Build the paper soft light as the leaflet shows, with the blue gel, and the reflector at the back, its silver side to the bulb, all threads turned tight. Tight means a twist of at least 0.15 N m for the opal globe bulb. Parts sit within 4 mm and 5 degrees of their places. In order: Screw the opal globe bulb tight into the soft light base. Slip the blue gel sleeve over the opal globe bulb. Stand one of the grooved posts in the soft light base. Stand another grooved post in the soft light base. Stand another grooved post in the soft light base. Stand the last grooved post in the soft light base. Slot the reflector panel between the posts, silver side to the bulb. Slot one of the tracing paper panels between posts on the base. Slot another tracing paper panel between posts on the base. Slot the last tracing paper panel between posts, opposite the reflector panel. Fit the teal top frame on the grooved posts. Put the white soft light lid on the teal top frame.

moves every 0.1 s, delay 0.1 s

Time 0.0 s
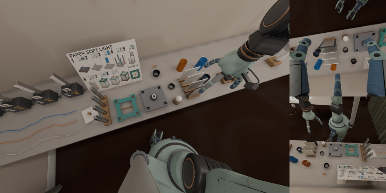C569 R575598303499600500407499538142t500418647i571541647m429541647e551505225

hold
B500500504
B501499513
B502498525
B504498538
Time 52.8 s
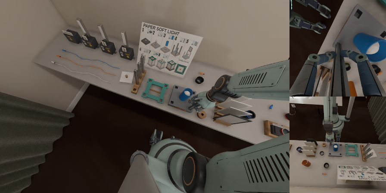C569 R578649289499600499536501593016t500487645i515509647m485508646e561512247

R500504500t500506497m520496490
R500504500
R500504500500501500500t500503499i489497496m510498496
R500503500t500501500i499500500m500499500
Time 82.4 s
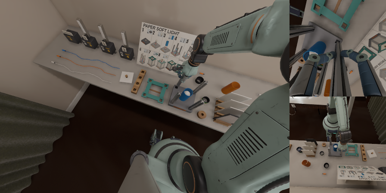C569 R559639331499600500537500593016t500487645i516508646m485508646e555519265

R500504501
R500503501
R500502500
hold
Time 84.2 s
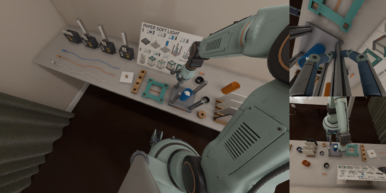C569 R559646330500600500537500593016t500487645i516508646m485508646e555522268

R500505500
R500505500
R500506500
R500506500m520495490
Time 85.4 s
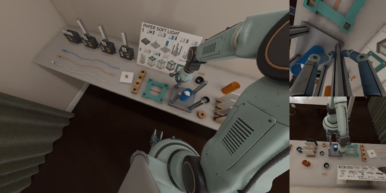C569 R559652330500600500537500593019t500486646i517510647m484509647e555524272

Rt500490500i506504499m494504499
Ri503502500m496502499
Rt500497500m499501500
Rt500499501i499499501
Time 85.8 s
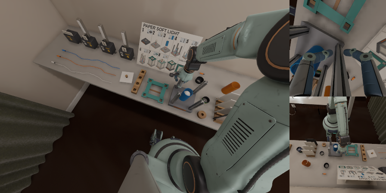C569 R559652330500600500537500593034t500476646i522513646m478513646e555524272

hold
hold
hold
R500491500
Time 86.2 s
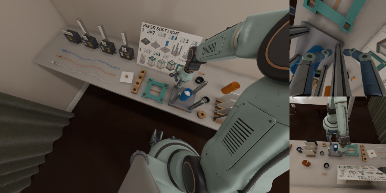C569 R559652330500600500537500593034t500475647i522513647m478513646e555524272

R500480500
R500465499
R500454499
R500451500
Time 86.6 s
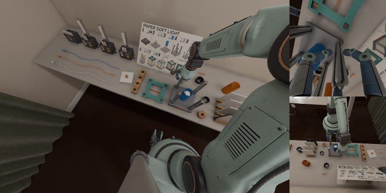C569 R559644330500600500537500593034t500475647i522513647m478513646e555521266

R500455500
R502467498
R507479495
R518490485
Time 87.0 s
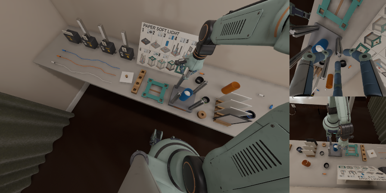C569 R559625330500600501537499593034t500475647i522512647m478513646e554515256

R530497475
R538501469
R540503468
R540503467499500500500
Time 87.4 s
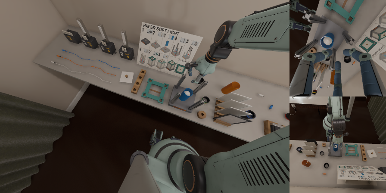C569 R571623321499600501537500593034t500475647i522512647m478513646e556511248

R540503467
R541503466
R541503466499500499500
R541503466
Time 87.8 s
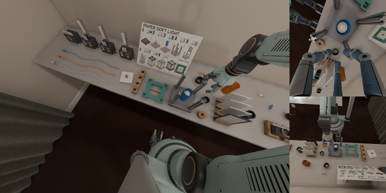C569 R589624306499600501537500593034t500475647i522512647m478513646e559509241

R540503467
R541503467
R541503467
R541504467
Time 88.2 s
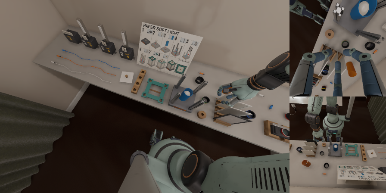C569 R607625291499600501537500593034t500475647i522512647m478513646e562509238

R541504467
R540504468
R537504470499500499500
R528507477
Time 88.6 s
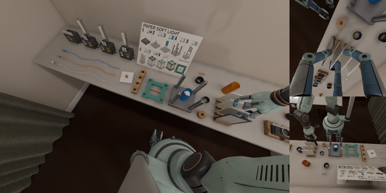C569 R622626278499600501537500593034t500475647i522512647m478513646e567510238

R519510486
R509512494
R503512498
R500508500
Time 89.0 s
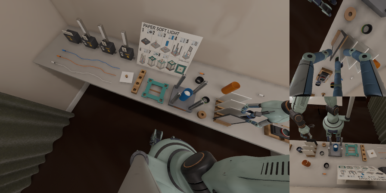C569 R633630269499600500537500593034t500475647i522512647m478513646e573512238

R500504501
hold
hold
hold
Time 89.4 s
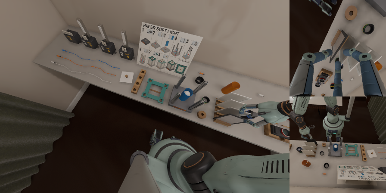C569 R633633269500600500537500593034t500475647i522512647m478513646e574512239

R501506500t500505500i495497500m504498500
R502512501
R502516502m504498500
R501518501t500503499i497498499m502498499
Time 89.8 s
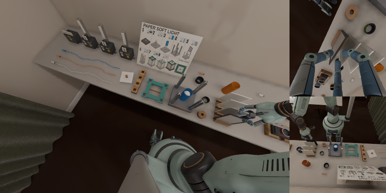C569 R634635269500600500537500593028t500479647i519511647m481512646e576513240

R501516500t500506497i493496496m507496497
R500512500t500505500i496497500m503498500
R500506500
Rt500502502i499500502m501499502
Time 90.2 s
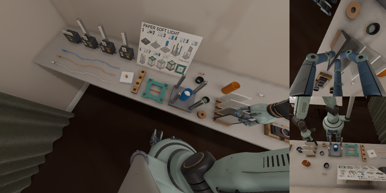C569 R634642269500600500537500593016t500484645i513507645m486508645e580515243

Rt500504501i497498501m503498501
Rt500505500i496498500m504498500
Rt500506500i495497500m505497500
Rt500502500i499499500m505497500
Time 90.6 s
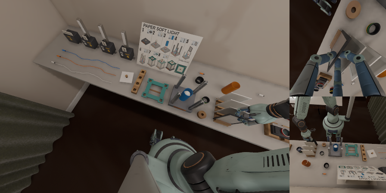C569 R634643269500600500537500593010t500488647i511506647m488507647e581515243

hold
Rt500500499m505496499
Rm506496499
Rt500505498i496498498m503498498
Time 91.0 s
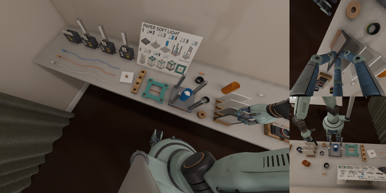C569 R634642269500600500537500593007t500488648i510506647m492505647e580515243

Rt500509496i491495495m507495495
Rt500513494i486492492m511492492
Rt500513493i487491491m513491490
Ri489492492m513491491
Ri490492493
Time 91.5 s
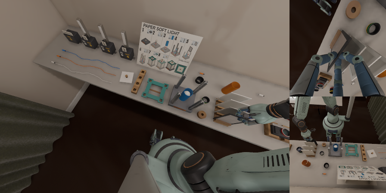C569 R634643269500600500537500593001t500490647i506505646m494505646e581515243

Rm512491492
hold
R500498500
R500491500
R500482500
R498471501
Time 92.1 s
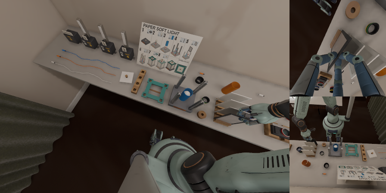C569 R634640269500600500537500593001t500490647i506505646m494505646e579515242

R494464503
R482463509
R471465515
R464470519
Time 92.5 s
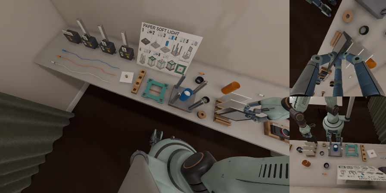C569 R630627271500600500537500593001t500490647i506505646m494505646e570510237

R461474521i490491494m511490492
R461476523
R462476525
R464477529
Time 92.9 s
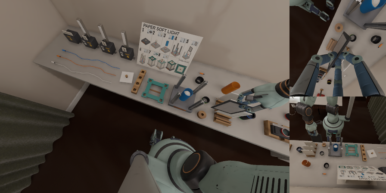C569 R612613282500600500537500593001t500490647i506505646m494505646e557507231

R466477532500500502500
R468478534
R470478536
R471477538500500501500
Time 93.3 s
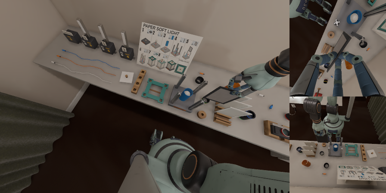C569 R597603296499600499537501593001t500490647i506505646m494505646e553506229

R471477538
R471478538
R472479537
R474480535
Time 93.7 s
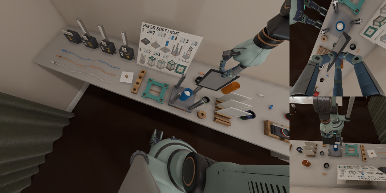C569 R586594310499600498537502593001t500490647i506505646m494505646e555507233

R476483533
R483492524
R490501514500500501500
R496506506
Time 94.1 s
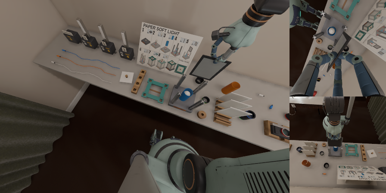C569 R576588324499600498537502593001t500490647i506505646m494505646e555509241

R499508502t499513493i491491493m510490492
R500506500
R500504500
R500503500t500512494i489492492m512492492
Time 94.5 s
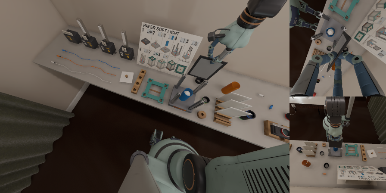C569 R575590326498600498537502593001t500490647i506505646m494505646e556509243

hold
R500501500
hold
hold
hold
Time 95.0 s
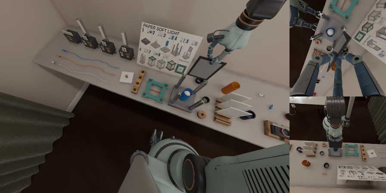C569 R575591326498600498537502593001t500490647i506505646m494505646e556509243

hold
R500501499
R500502499
R500503500
R499504500
R499504500
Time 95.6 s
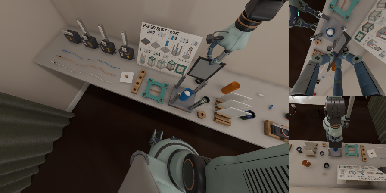C569 R575592325498600498537502593001t500490647i506505646m494505646e556509243

R500504500
R500505500
R500505500
R500505500
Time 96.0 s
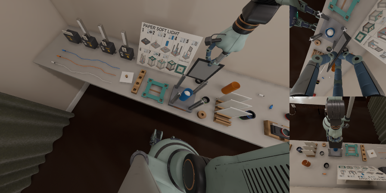C569 R575594325498600498537502593001t500490647i506505646m494505646e556510244

R500505500
R500505500
R500503500
R500501500
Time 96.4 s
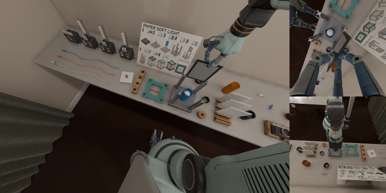C569 R575596325498600498537502593001t500490647i506505646m494505646e556510244

hold
hold
R501506501499499501500
R501514502
R501522503
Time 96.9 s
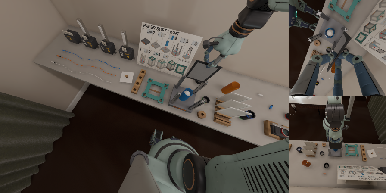C569 R575598326498600498536503593001t500490647i506505646m494505646e556510245

R500528502499500500500
R500535500
R500540500
R500541500
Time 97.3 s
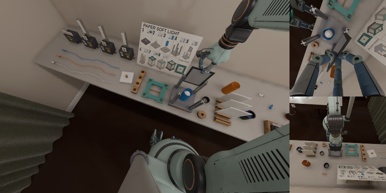C569 R575610326497600496536504593001t500490647i506505646m494505646e558512250

R500541500
R500538500
R500532500
R500522501
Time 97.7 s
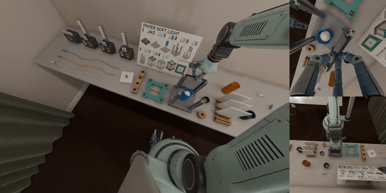C569 R575628326497600496536505593001t500490647i506505646m494505646e559516258

R500514500
R500507500t500507496i494495495m506495495
R500503500t500498498i504501499m496501499
Rt500491500i510505501m489505501
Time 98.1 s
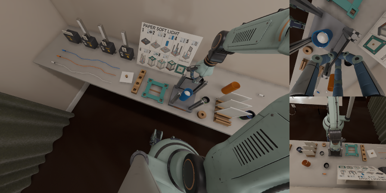C569 R575635326497600496536504593002t500489647i506505645m494505646e560518261

Rt500490500i511505502m488505501
Ri510504502
Rt500497500i504502501m496502501
Rm499501500
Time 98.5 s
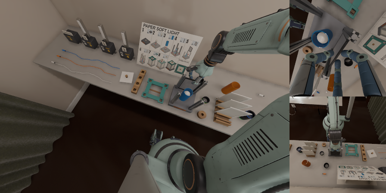C569 R575635326497600496536504593024t500480647i517510647m483510646e560518261

R500497500t500496500i504503500m496503500
R500489500
R501481499t500496500
R504478496i502501500m498501500
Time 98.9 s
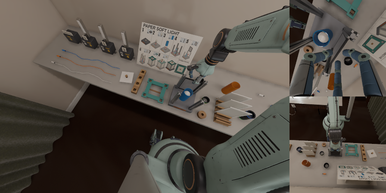C569 R575632326497600497536504593032t500476647i520512647m480512646e560517260

R512478491
R525483481
R537489473501500500500
R542495468
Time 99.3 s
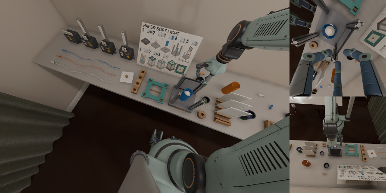C569 R581624322497600497536504593034t500475647i522513647m478513646e560514253

R544500468
R544503468500500499500
R544504468
R544503468500500498500
